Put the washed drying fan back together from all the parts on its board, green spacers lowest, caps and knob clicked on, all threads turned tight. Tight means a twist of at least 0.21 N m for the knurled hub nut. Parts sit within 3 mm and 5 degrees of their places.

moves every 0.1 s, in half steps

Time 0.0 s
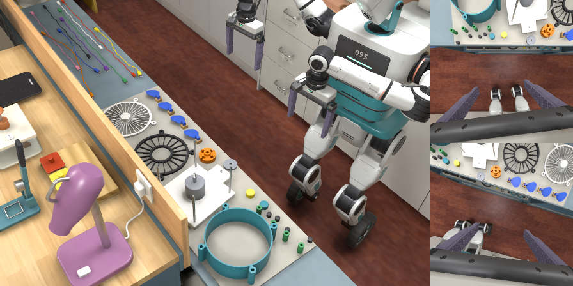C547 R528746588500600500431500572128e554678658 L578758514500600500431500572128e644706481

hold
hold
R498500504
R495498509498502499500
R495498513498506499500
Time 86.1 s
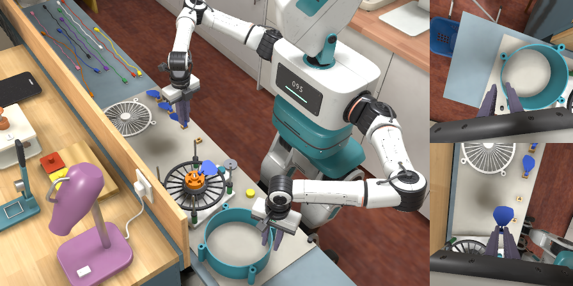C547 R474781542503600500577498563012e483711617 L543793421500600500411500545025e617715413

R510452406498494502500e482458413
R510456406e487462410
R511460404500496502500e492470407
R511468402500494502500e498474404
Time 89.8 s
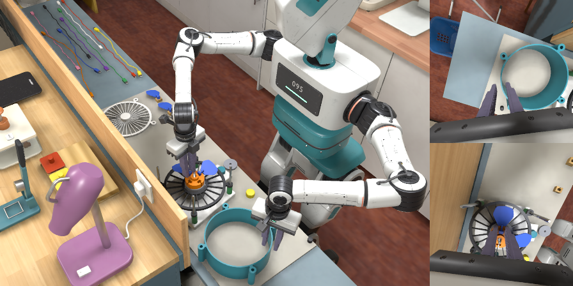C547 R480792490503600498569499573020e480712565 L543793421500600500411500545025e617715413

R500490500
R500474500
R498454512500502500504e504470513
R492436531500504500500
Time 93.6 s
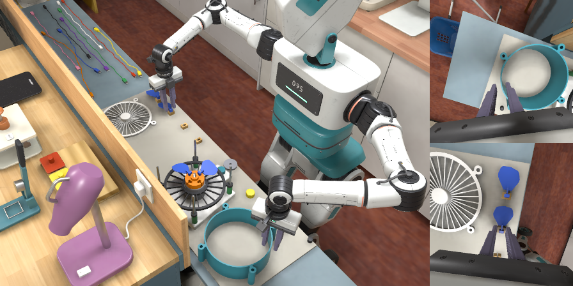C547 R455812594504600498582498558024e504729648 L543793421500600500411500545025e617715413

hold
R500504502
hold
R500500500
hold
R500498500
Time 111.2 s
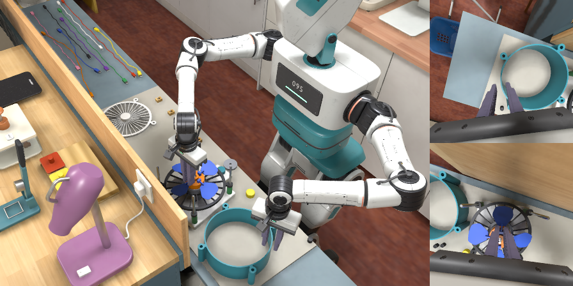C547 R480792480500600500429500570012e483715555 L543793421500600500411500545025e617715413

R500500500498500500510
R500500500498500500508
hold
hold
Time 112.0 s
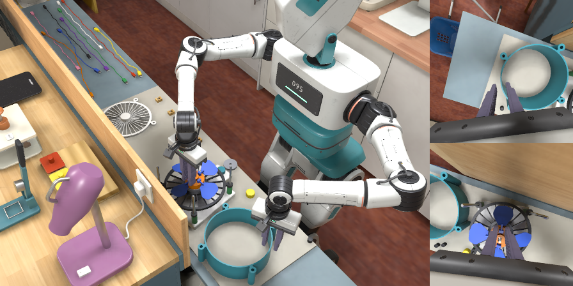C547 R480790480500600499429500570020e483714556 L543793421500600500411500545025e617715413

R509460508500502500540
R522450525502504500540
R538458544500506500540
R555480562500506500540
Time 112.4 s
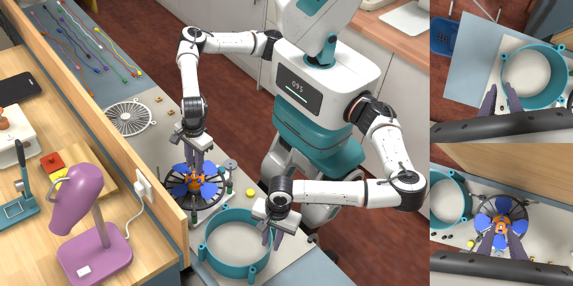C547 R486781488499600499431500573044e482709561 L543793421500600500411500545025e617715413

R563506572500506500532e486482558
R565524574502506498500e489488555
R565534574502506498500
R564544570500506498500
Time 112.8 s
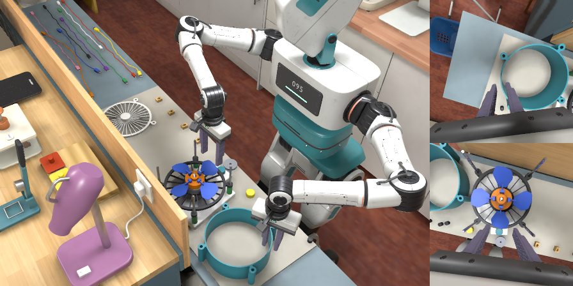C547 R501786504499600499435500576065e479706574 L543793421500600500411500545025e617715413

R560550567500506498500
R559556565502506498500
R554562559502506498500
R545568550500506498500
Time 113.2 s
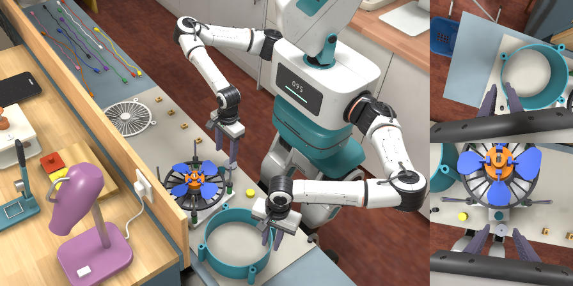C547 R513800517499600499438500579065e477710580 L543793421500600500411500545025e617715413

R532562537500506498500e496524499
R519548520
R509530508
hold
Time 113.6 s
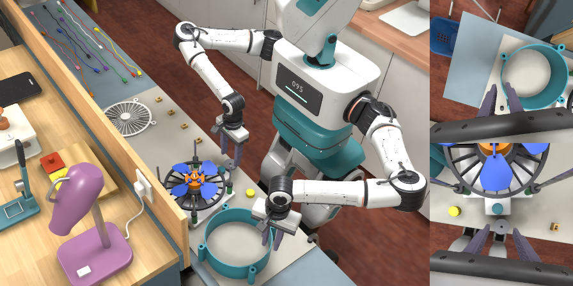C547 R517809521500600500440500580065e476715579 L543793421500600500411500545025e617715413

hold
hold
R500500500500502500500
hold
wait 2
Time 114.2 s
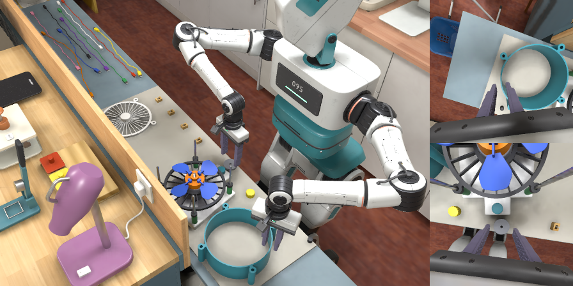C547 R517809521500600500441500581065e476715579 L543793421500600500411500545025e617715413

R500510500
R500522500
R500530500
R500532500
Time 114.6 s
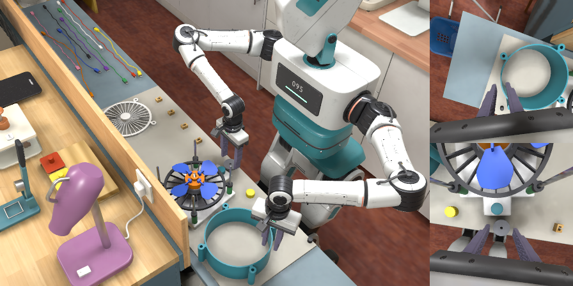C547 R517813521500600500441500581065e476718578 L543793421500600500411500545025e617715413

R500528500
R498522500
hold
hold
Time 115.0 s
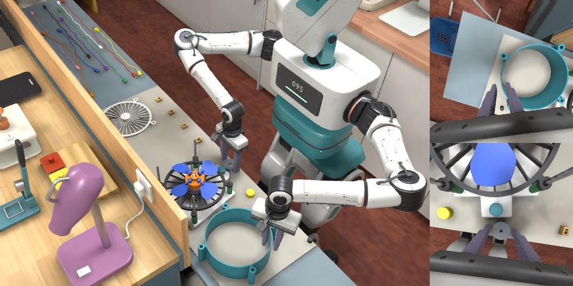C547 R516818521500600500441500581065e476721577 L543793421500600500411500545025e617715413

R500500500
R500500500500500500479
hold
hold
hold
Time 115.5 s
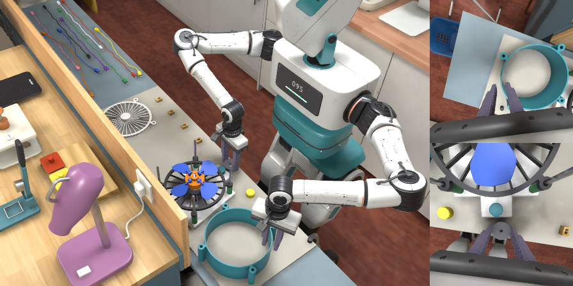C547 R516818521500600500441500581051e476721577 L543793421500600500411500545025e617715413

hold
hold
R500492500
R500476500500500500490
R498454500
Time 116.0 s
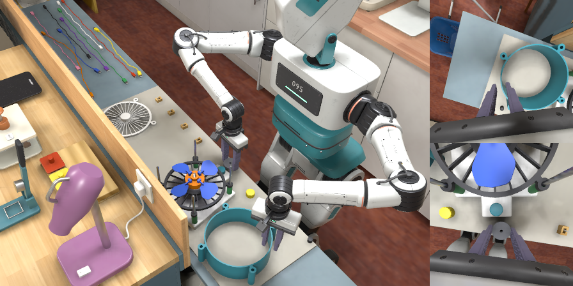C547 R516815521500600500441500581051e476719578 L543793421500600500411500545025e617715413

R496430497502502500500
R489416486502504500500e509448508
R477416471500506500500
R463424458500510498500
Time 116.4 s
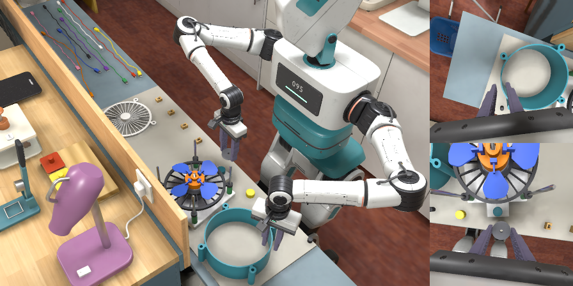C547 R514798518500600500443500582050e477710581 L543793421500600500411500545025e617715413

R453434448500510498500
R448444441500508500500
R443452436500508502500
R440460433500508502500e510488459
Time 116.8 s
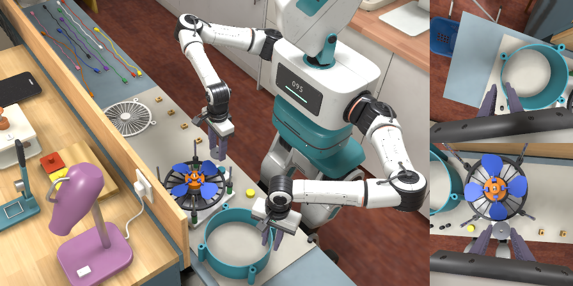C547 R504786507501600500448500586050e479706576 L543793421500600500411500545025e617715413

R438468431500508502500e513488454
R440476431500510502500
R440484433498510502500
R450496445498506502500
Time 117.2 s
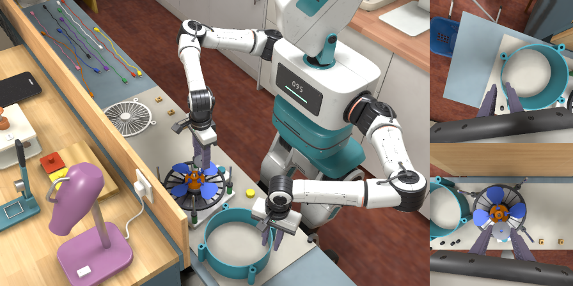C547 R489779490501600501455500589050e482705564 L543793421500600500411500545025e617715413

R468510465500504502500
R483514482
hold
hold
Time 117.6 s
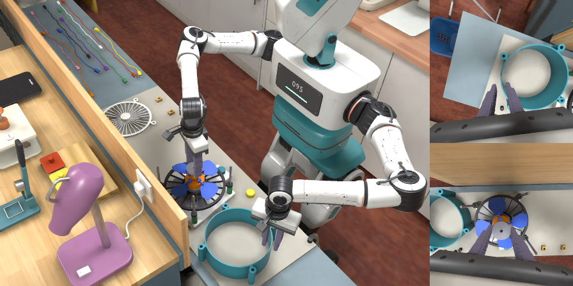C547 R484781485500600501457499590050e483707560 L543793421500600500411500545025e617715413

R500500500
hold
hold
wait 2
R500514500498500500500
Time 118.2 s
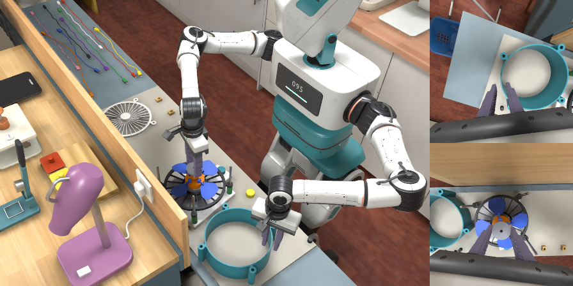C547 R484781485500600500457500590050e483707560 L543793421500600500411500545025e617715413

R500526500
R500528500
R500524500
R500522500
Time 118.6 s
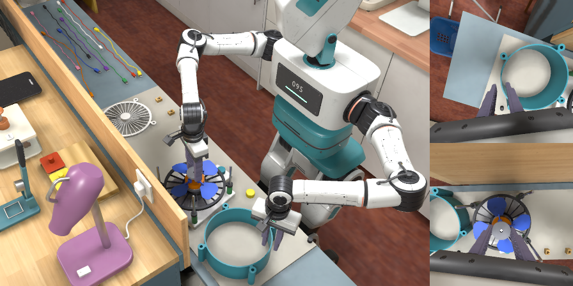C547 R484786485500600500457500590050e482710560 L543793421500600500411500545025e617715413

R500520500
R500512500
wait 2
R500500500500500500513
hold
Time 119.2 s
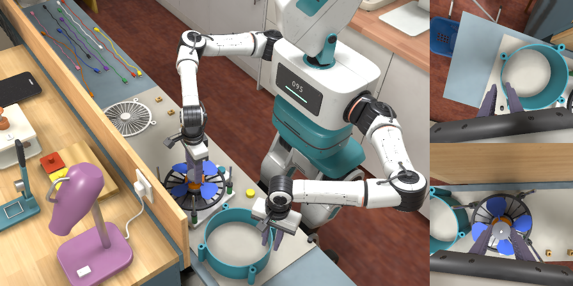C547 R484789485500600500457500590050e482712560 L543793421500600500411500545025e617715413

hold
hold
R500496500
R500482498
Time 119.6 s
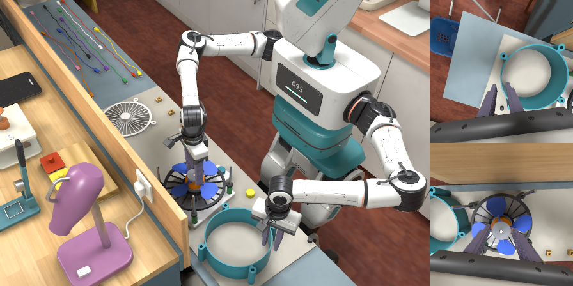C547 R484789485500600500457500590063e482711560 L543793421500600500411500545025e617715413

R504462499500502500482
R524442501500504500500
R548434503500506500500e512456500
R575448502500506500500e515458495
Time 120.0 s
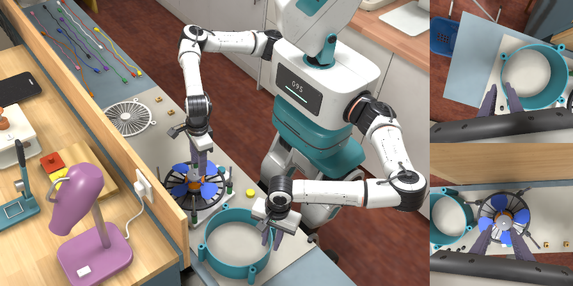C547 R490778485500600499459501591045e483705560 L543793421500600500411500545025e617715413

R595472502502506500500e517470487
R604500502502506498500e516482481
R602520502500506498500
R597540503500506498500
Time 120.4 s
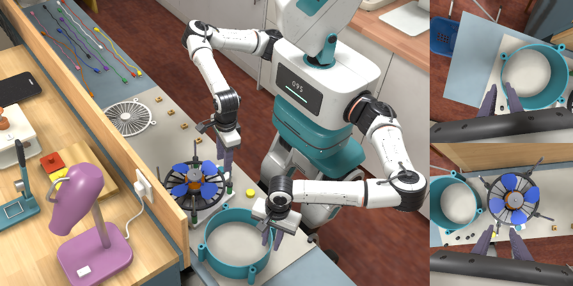C547 R509775486500600500463500593045e487700556 L543793421500600500411500545025e617715413

R589554503500506498500
R575572502500506500500
R563584502500506500500
R545588501500506498500
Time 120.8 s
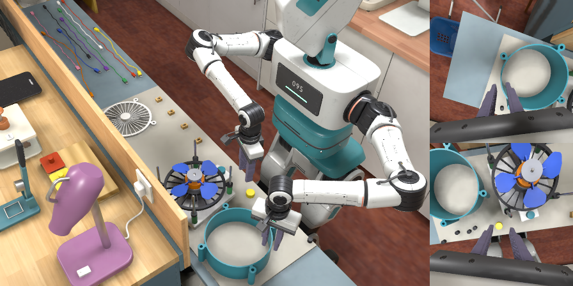C547 R529791486499600500468499595045e490705547 L543793421500600500411500545025e617715413

R528588501498506498500e508536471
R514570501498504500500
R506544501500502500500
R502522500500502500500
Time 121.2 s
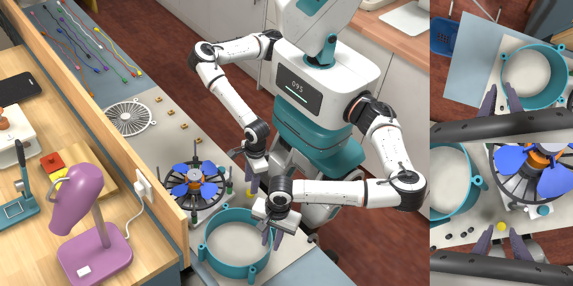C547 R533807487500600500471500596045e491711542 L543793421500600500411500545025e617715413

hold
hold
hold
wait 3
R498510500
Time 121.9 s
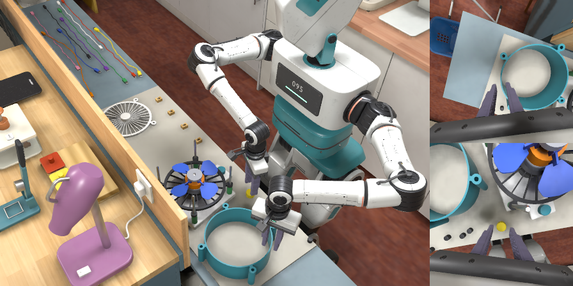C547 R533808487500600500472500596045e491712542 L543793421500600500411500545025e617715413

R498522500
R500530500
R500532500
R500528500
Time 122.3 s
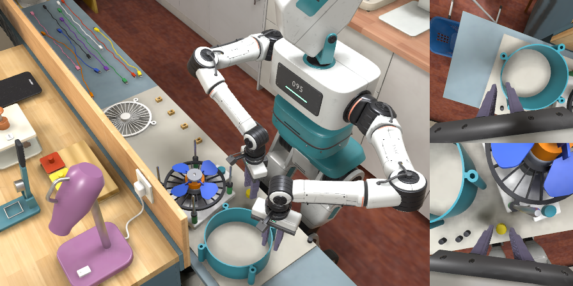C547 R533813486500600500472500596045e492715541 L543793421500600500411500545025e617715413

R502522500
R500512500
hold
R500500500
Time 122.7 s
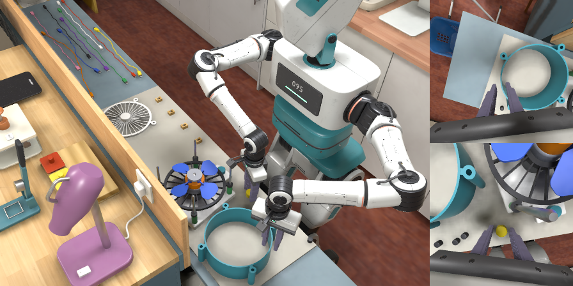C547 R533817486500600500472500596045e492717540 L543793421500600500411500545025e617715413

R500500500500500498460
R500500500500500498460
R500500500500500500460
hold
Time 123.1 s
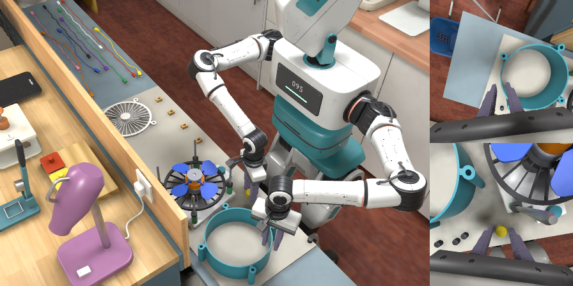C547 R533817486500600500472500596045e491717540 L543793421500600500411500545025e617715413

hold
hold
hold
R500500500500500500470
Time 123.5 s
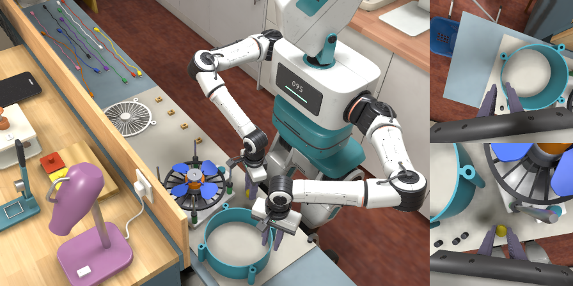C547 R533817486500600500472500596030e492717540 L543793421500600500411500545025e617715413

R500496500
R500482500
R500462500
R504438503500492500500
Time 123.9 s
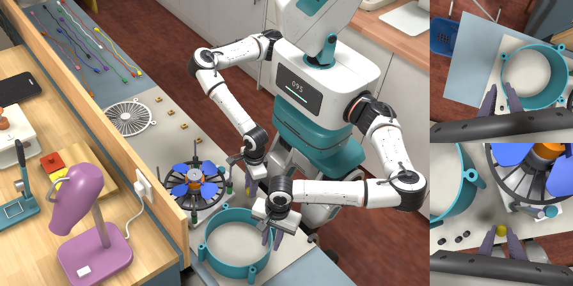C547 R533812486500600500472500596030e491715541 L543793421500600500411500545025e617715413

R507416507500484500500
R506404511500476500500
R501400515500470500500e498448530
R485400515502468500500e495452538
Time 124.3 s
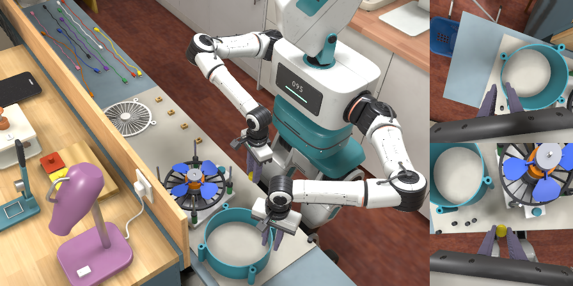C547 R534795488500600499458501591030e490704547 L543793421500600500411500545025e617715413

R467406514502468500500e490464543
R443422511502468500500e483480548
R421440507502468500500e479492547
R406462502500468500500e478506540
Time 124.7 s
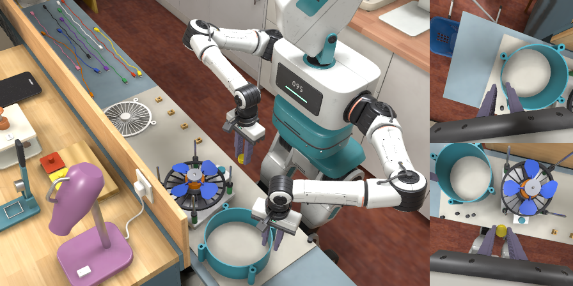C547 R522774491500600500435500576030e487699557 L543793421500600500411500545025e617715413

R399482496500468500500e479516533
R398502492500468500500e484522521
R398514488500468502500
R403524483499468504500
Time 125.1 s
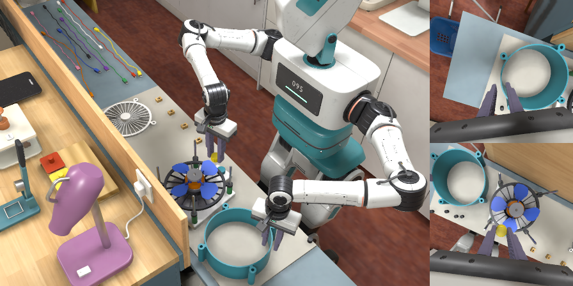C547 R499773490501600500418501558030e483704563 L543793421500600500411500545025e617715413

R412530479500470502500
R437526479500478502500
R463520482500486502500
R483510491500492502500
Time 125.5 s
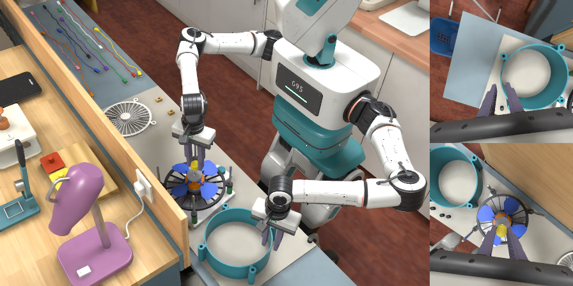C547 R485778486501600500410501543030e482710561 L543793421500600500411500545025e617715413

hold
hold
hold
hold
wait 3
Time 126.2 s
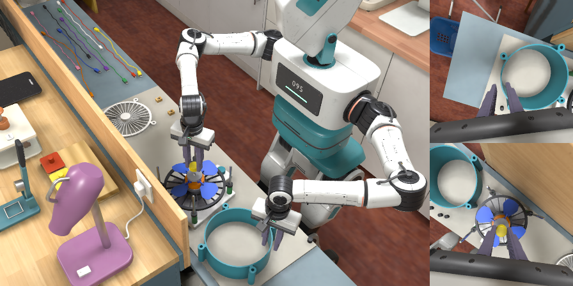C547 R484779485500600500409500542030e482710560 L543793421500600500411500545025e617715413

R500510498
R502518498
R502522498
R500520498
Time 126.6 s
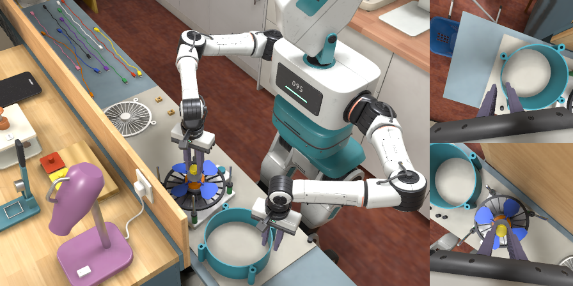C547 R485783485500600500409500542030e482711560 L543793421500600500411500545025e617715413

R500520498
R500518500
hold
hold
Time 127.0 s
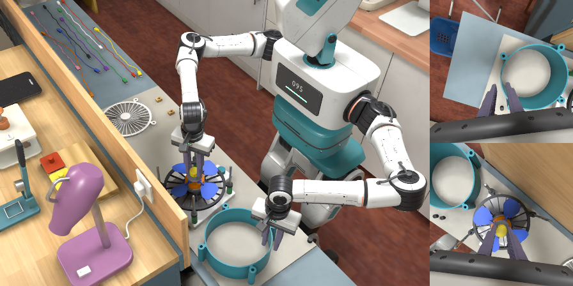C547 R484785485500600500409500542030e481713560 L543793421500600500411500545025e617715413

R500502498500544500500
R500504500500588502500e502490498
R500504500500602502500
R500506500500604500500
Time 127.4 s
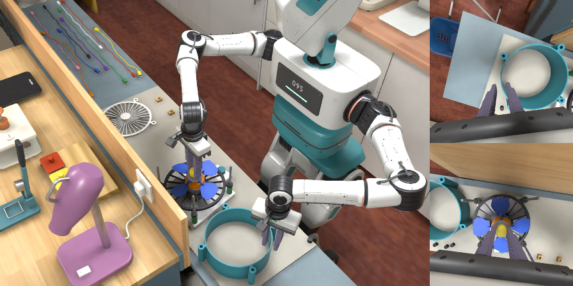C547 R484785485500600500450500587030e482711560 L543793421500600500411500545025e617715413

R500506498500604500500e504488499
R502506498500604500500
R502506498500604500500
R502506498500604500500
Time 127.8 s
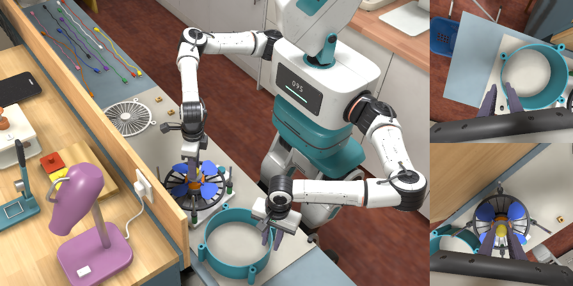C547 R484785485500600500517500598030e482709560 L543793421500600500411500545025e617715413

R502506498500604500500e507484497
R502506498500604500500
R502506498500604500500
R502506498500604500500
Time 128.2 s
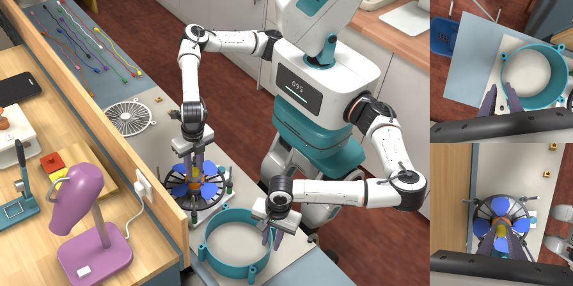C547 R484785485500600500588500548030e484706559 L543793421500600500411500545025e617715413

R502506498500604500500
R502506498500604500500e507484495
R502506498500604500500
R502506498498604500500
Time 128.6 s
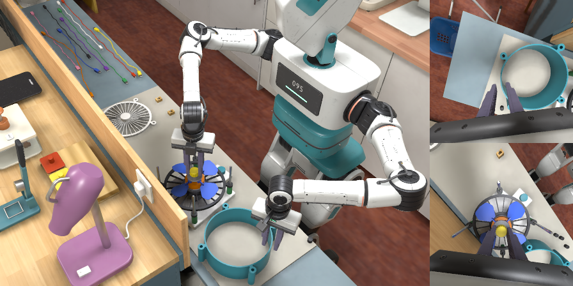C547 R484785485500600500598500481030e485702559 L543793421500600500411500545025e617715413

R502506498498604500500e509482496
R500506498500604500500
R500506498500604500500
R500506498498604500500
